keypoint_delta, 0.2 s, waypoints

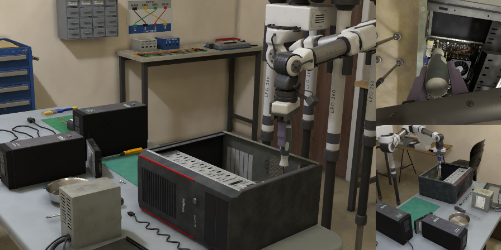R 286 493 1538, 1 100 -1, -49 0 -87, 31. Base. Camera 731, 0 28 96, 100 -1 0

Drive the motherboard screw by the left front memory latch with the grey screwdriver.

R499500497475499499527500504 B500501500
